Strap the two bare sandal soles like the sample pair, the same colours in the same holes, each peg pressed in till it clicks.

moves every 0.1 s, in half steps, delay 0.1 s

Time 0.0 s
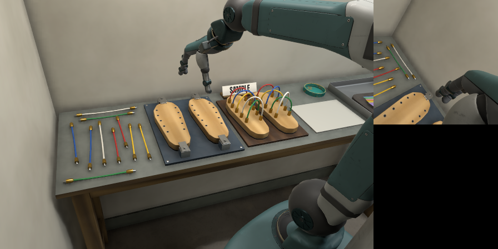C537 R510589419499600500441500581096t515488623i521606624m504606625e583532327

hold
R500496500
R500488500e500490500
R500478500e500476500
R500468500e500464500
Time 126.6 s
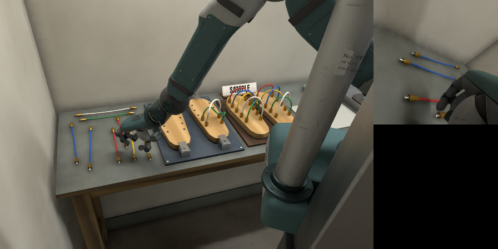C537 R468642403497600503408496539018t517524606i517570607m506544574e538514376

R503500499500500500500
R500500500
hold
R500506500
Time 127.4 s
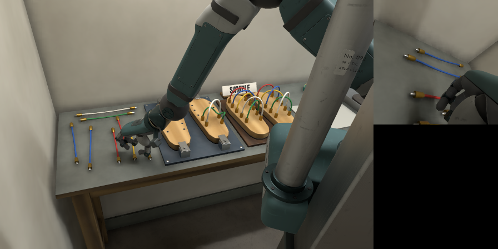C537 R468646403497600503408496539018t517524606i517570607m506544574e535517377

R500526500
R500518500
R500508500
hold
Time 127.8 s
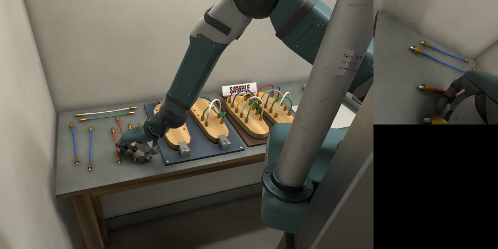C537 R468652403497600502408496539018t517524606i517570607m506544574e533521378

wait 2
R500504500t501499501
R500506500
hold
Rt501499502
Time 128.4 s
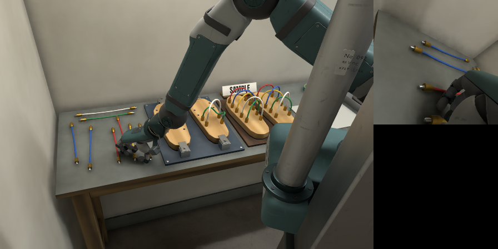C537 R468652403497600502408496539018t517524606i517570607m506544574e533522378

hold
hold
hold
Rt501504501i500495500
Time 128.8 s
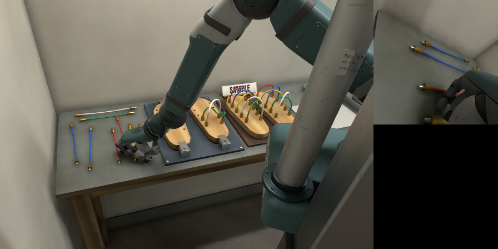C537 R468652403497600502408496539018t517524606i517570607m506544574e533522378

hold
hold
Rt501503500i501495500
hold
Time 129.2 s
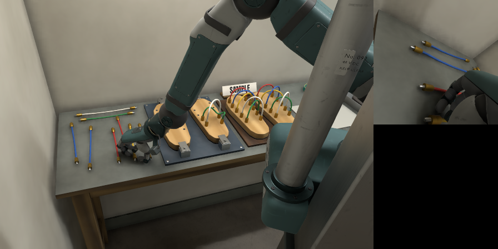C537 R468652403497600502408496539014t517526606i517566607m506544574e533521378

Ri500495500
R500506500t500497501i500496501
Ri500496501
Ri501495500
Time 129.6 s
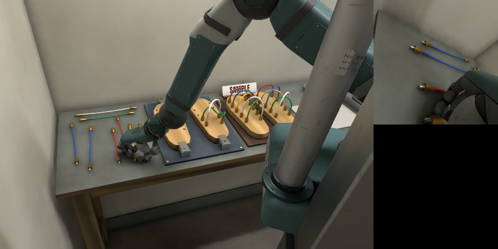C537 R468652403497600502408496539010t517527606i518560608m506544574e533522378

Ri501495500
Ri501495500
Ri500496500
Ri500496500
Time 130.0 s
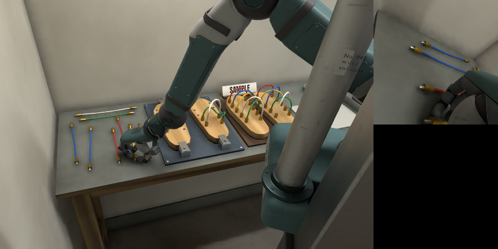C537 R467652403497600503408496539009t517526605i519555607m506544574e533522378

Rt500501501i500500499
Rt500503500i500498499m500500498
Rt501505499i501497498m500500497
Rm500500497
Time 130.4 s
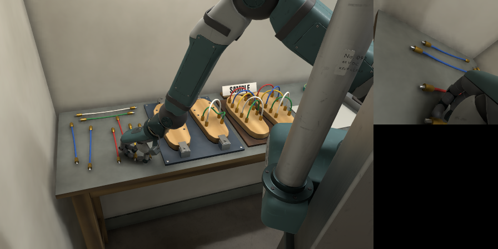C537 R468652403497600502408496539006t517528605i519554607m506544573e533522378

Rt501504500i501495499m500500497
Rm500500497
Rm500500497
Rt500502499m500500497
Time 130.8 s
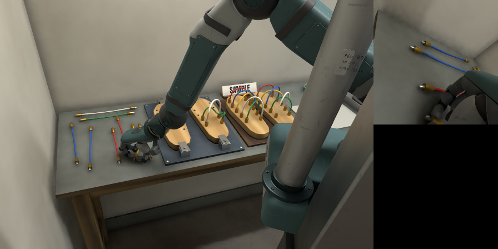C537 R468652403496600503408496539002t518531606i520553607m506544569e533522378

hold
R502500501m500500497
R502496501
R502492501i501494497m500500497
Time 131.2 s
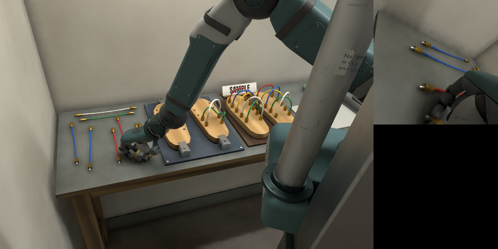C537 R468652403497600502408496539002t518531606i519553608m506544566e533521378

R500488500
R500484500
R499486502m500501499
hold
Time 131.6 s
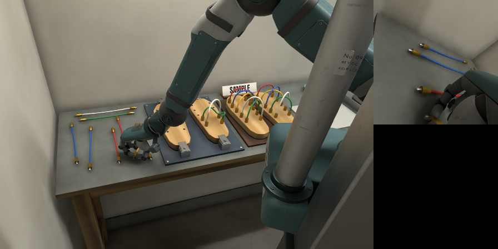C537 R468650403497600503408496539002t518531606i520553608m506544564e534520378

R500498500
hold
hold
R502480501t500503499i500493496
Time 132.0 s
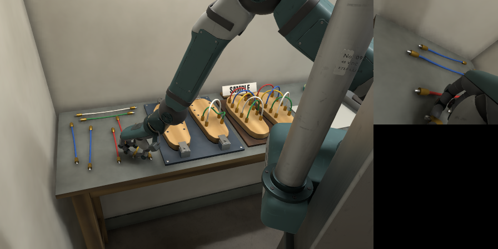C537 R468649403497600502408496539003t518531606i520553608m506545563e534519378

R502460501t500506497i501490494
R502436501t500507496i501489493
R501422498t500509496i503487492
R502408501498502499500
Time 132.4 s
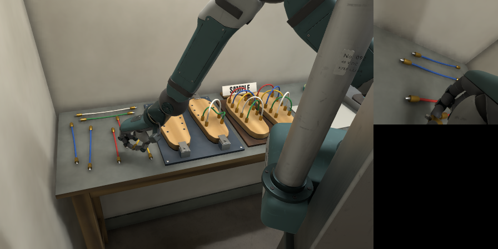C537 R468640403497600503408496539001t518533606i520554609m506545563e537514376

R509402504495506496500
R518400509489510489500
R527406513485514483500
R533424515481518478500
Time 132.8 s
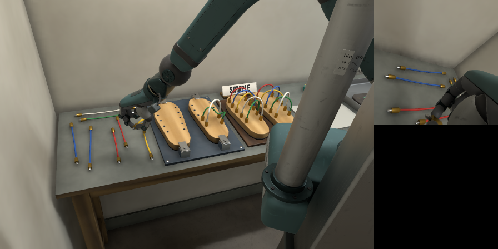C537 R470620404501600498410502544001t518534607i519554609m506545563e548501372

R535444515480520475500
R537466516480522475500
R534482517481522476500
R534492517481522476500
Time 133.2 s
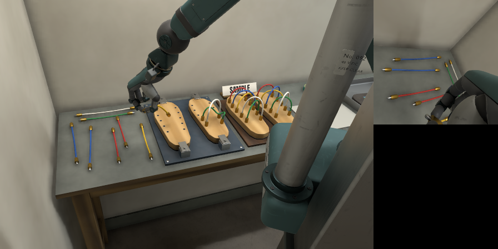C537 R478609406516597482420523555001t518534607i519554609m506545563e556495371

R535498515481522476500
R537502516481522476500
R537502516483522476500
R536500518483524476500
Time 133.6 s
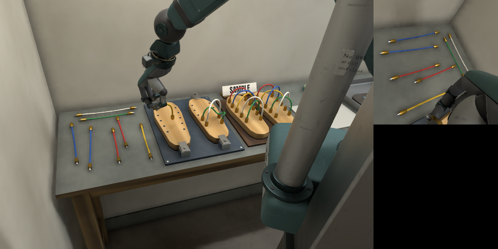C537 R486609408527590466435543562001t518534607i519554609m506545563e555497374

R537500516483524476500
R538500517483524476500
R540502518483524476500
R540504518483524476500
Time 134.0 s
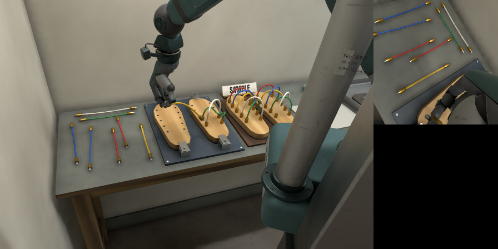C537 R494608411534580450455560566001t518534607i519554609m506545563e554500378

R535512514485522477500
R516540504488516480500
R490568494491508484500
R469584486495498492500
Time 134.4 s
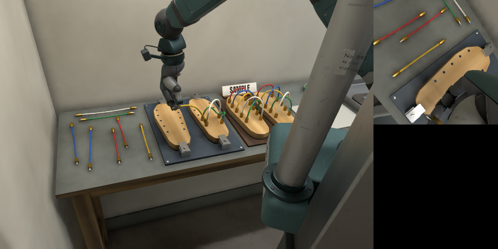C537 R499613413538569438474572564001t518534607i519554609m506545563e551505384

R458588482499492497500
R460586480500492500500t499507495i503486490
R466580483500492500500
R473570487501494503500
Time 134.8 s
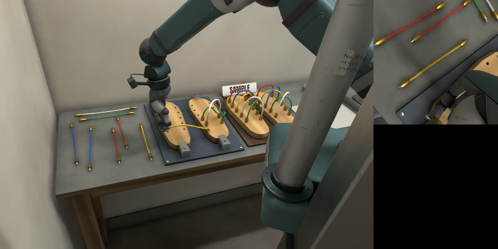C537 R492631409543566439474574562001t518534606i519554609m506545563e540518387

R478560491501496503500
R484546492
R489536496500498500500
R494520498
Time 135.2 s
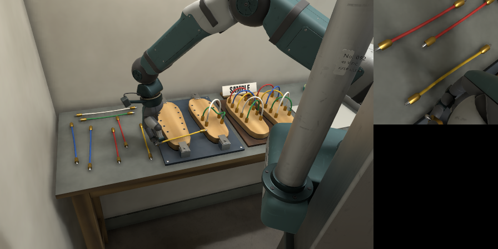C537 R487643407544567440471574561001t517534606i519554609m506545563e534528388

hold
R500500500501500503500
hold
hold
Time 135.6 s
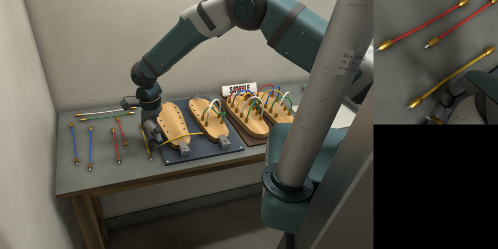C537 R487645407544567441471573561001t517534606i519554609m506545563e533530388

Rt499506496i502487491
Rt500503498i501494496
Rt500499500i499500500
Rt500497500i499502500
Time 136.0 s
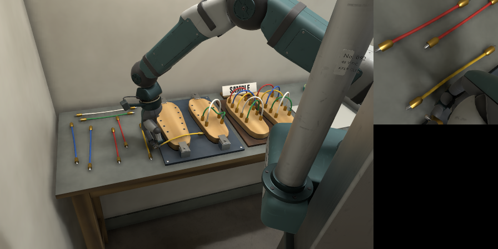C537 R487645407544567441471573561001t518534607i519554609m506545563e533530388

Rt500495500i500504500
Rt499491499i499512498m500500502
Rt499492500i499512498m500498507
Rt500499500i499507499m500498508
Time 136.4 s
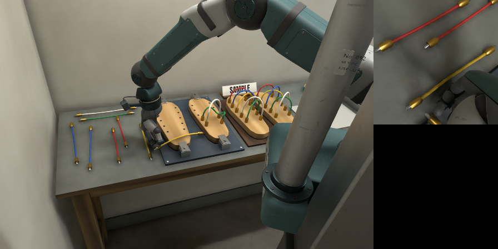C537 R487645407544567441471573561012t517526606i518562608m506545564e533530388

Rt500503500m500499507
R499490504t500504500i500499500m500500505
R495478507
R495462507
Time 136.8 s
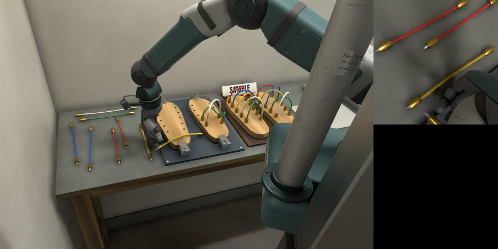C537 R487643408544567441470573561012t517527606i518566608m506543573e533530388

R496448505
R501432498
R507420492
R507438492
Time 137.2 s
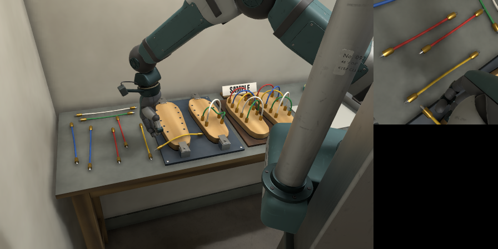C537 R486632408544568441470573561012t517528607i518566608m506543574e536524387

R504470495
hold
hold
hold
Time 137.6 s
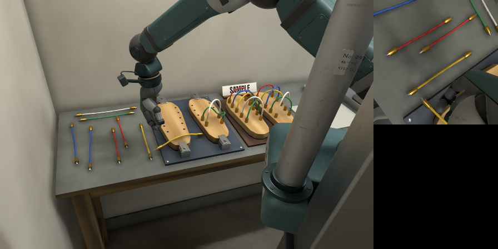C537 R487626407544567441470573561012t517528607i518566608m506543574e538518385

Rt500499502i499502503m500500502
Rt501491511i499511513m499502516
Rt501477517i501527517m498517537
Rt499466514i502534512m498550547
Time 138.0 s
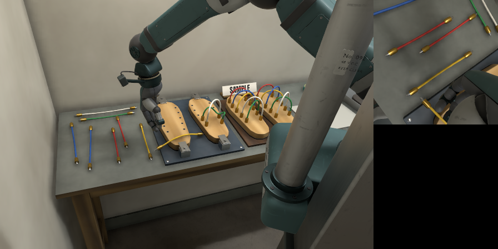C537 R487626407544567441471573561020t518523613i516573617m506543583e538519385

Rt498470506i504524504m499559534
Ri504512499m500542514
Rt498491499i503504499m500522501
Rm500509500
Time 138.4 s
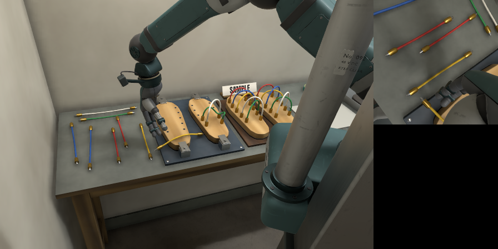C537 R487626407544567441471573561096t516490624i521604625m504600625e538519385

hold
R502500501502500505500t500514502i500487501m500488500
R506500500511500517500t500515502i500485501m500488500
R510500502517502528500t500514501i500487500m500489500
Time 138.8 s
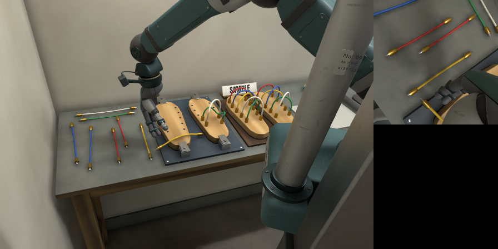C537 R487626408543569442469572562091t515493624i521598626m504599626e539518385

R515502501519502533500i500490500m500488500
R515504501519502533500i500488500m500488500
R513504501519502533500t500502498i500488500m500488500
R513502501519502533500t500509500i500489500m500488500
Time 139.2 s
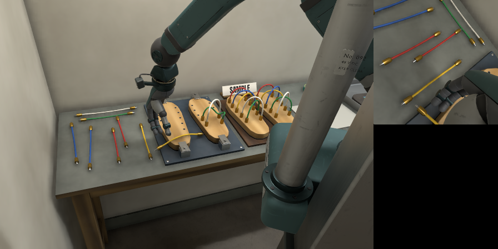C537 R489627408524584452455554571064t515504625i521582626m504585625e546508381

R515502501521502534500t500511500i500488500m500488500
R515504501521502534500t500511500i500488500m500488500
R513506501519502533500t500510500i500494500m500493500
R513506501519502533500t500510500i500496500m500494500
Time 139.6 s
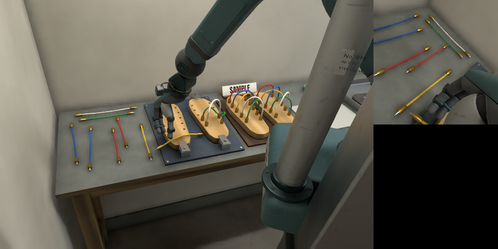C537 R491628409502594465446530579039t515515625i521568626m504570626e552501378

R513506501521502534500t500511500m500496500
R515506501521502534500t500502499i500496499m500497499
R515506501522502532500t500502500i500499500m500499500
R513508501522502532500t500502500i500498500m500499500
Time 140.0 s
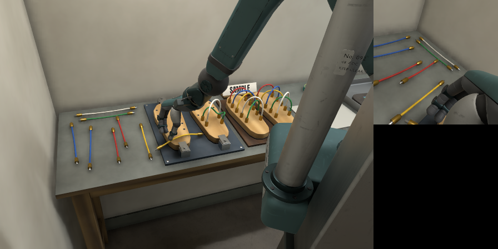C537 R492630409479596480443505582026t515524624i521565625m504566625e554499378

R511508500522502532500t500507499i500497499m500498499
R511508500521502534500t500501500i499500500m500499500
R513508501521502534500t500502500i500502500m500501500
R511506500517502528500
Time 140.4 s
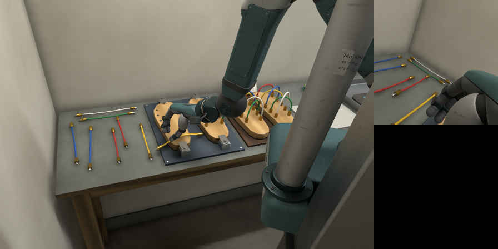C537 R494631410458590494446479581021t515528624i521563625m504564625e551503381

R506504500511500515500m500501500
R502502501504500506500
R500500500
hold
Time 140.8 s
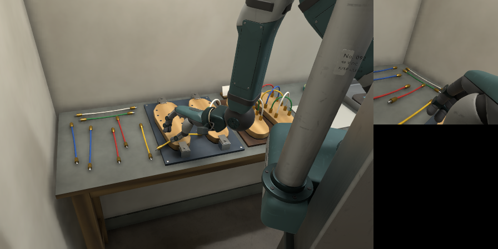C537 R495632410449586501449469580022t515528624i521565625m504566625e547509384

R496506499499500502500
R489524496498502510500
R483538494499502515500
R486542497498502512500
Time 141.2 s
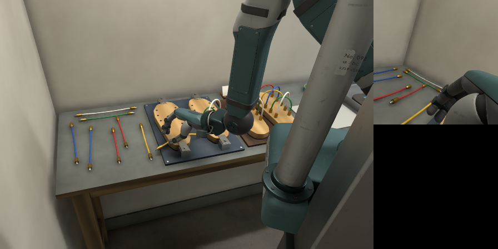C537 R494634410445584500451467580022t515528624i521565625m504566625e544512385

R491534501499502508500
R494528504
R497520503
R499510504
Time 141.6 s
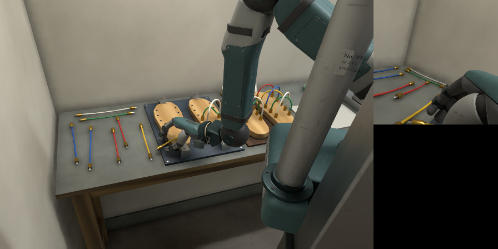C537 R491641410441581500453465581022t515528624i521565625m504566625e538521388

hold
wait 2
Rt499503500i501497500m499497500
hold
Rt500504500m500497500
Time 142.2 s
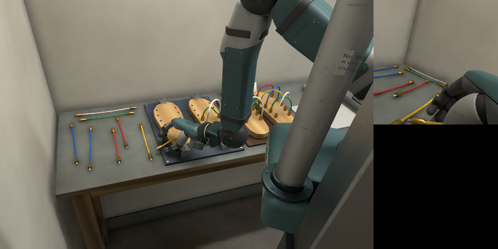C537 R491642410441581501453465581021t515529624i521565625m504565625e538523389

Rt500504500i500497500m500496499
Rt501504500m500496499
Rt501505500i500497500m500496499
Rt501505500i500497500m500496500
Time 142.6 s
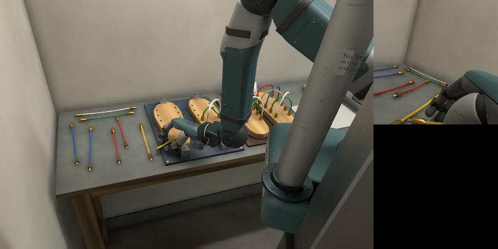C537 R491642410441581501453465581012t515534624i522561625m504560624e538523389

Rt501505500i499497500m500496500
Rt501505499i499496499m500496499
Ri499495499m501495498
Ri500495499m501495498
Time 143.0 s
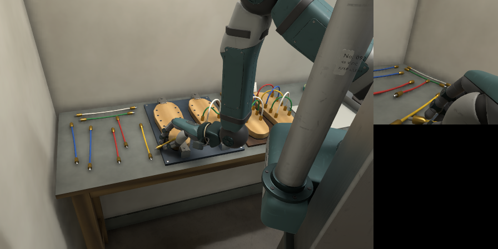C537 R491642410441581501453465581003t516539624i521558625m504556624e538523389

Ri500495499
Ri500494498
Ri500494498m500497499
Ri499494498
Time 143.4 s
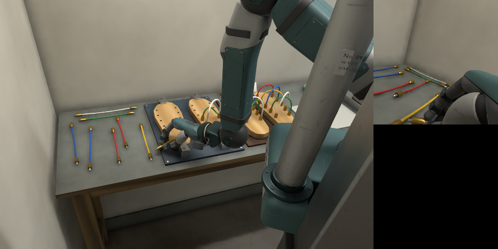C537 R491642410441581501453465581000t516539624i521555625m505553623e538523389

Ri499494498
hold
Ri499494498
hold
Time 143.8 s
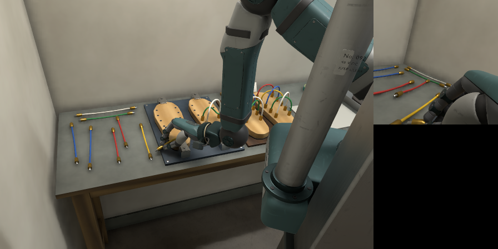C537 R491642410441581501453465581000t516538624i521552624m504552623e538523389

Ri499495498
Ri500496498
hold
Ri500497499
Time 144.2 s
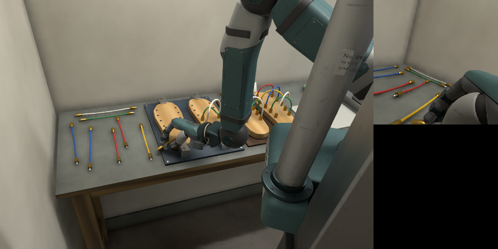C537 R491642410441581501453465581000t515537625i520552624m504552623e538523389

Ri500496498
hold
hold
R500482500497500497500i500495498
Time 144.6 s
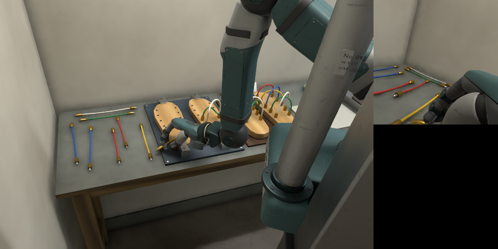C537 R491642410441581501453465581000t515537624i521552624m504552623e538523389

R502462501496500494500i499494498
R507440503495502490500
R512424507493502484500
R522408510492502477500i499496498
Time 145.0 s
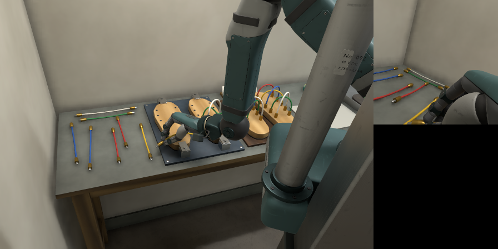C537 R492635411444583499452469582000t515537625i521551624m504552623e543514386

R529402513489502472500i499497499
R534402517491500469500i500498499
R534410524492498465500i500499499
R526434532497492463500i501500500
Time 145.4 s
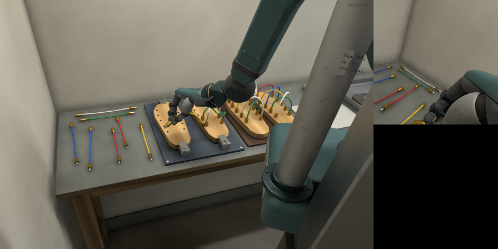C537 R498616413460591493449484584000t515537625i520551624m504551623e563493375

R520458542501486464500i501499499
R513478546503482465500i501498499
R511486549504478467500i500497499
R513490550504476467500i499495498
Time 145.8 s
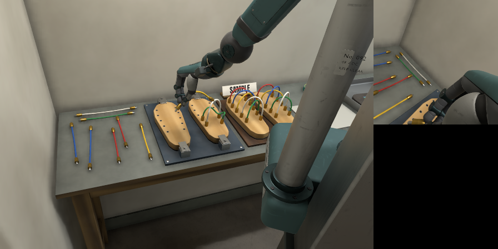C537 R503606420485598491439498579000t516538624i522551624m504552623e574487370

R513494554505476470500i499494497
R516502564510474474500
R520510572515472478500
R524516578518472481500i499495498
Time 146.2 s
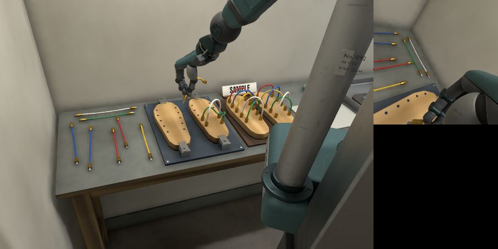C537 R506605432507600494427509568000t515537625i521551623m504552623e572489375

R527520581521472484500
R528524584523472485500i499496498
R527532579522474487500i499495498
R522550564520482493500
